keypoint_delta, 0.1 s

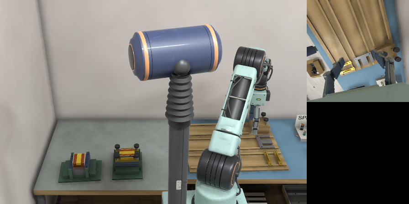R 423 1051 1540, -1 100 -1, 11 1 99, 102. Base. Camera 1170, 0 52 85, 100 1 0

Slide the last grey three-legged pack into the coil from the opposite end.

R528538506517501501485499503 B500500500
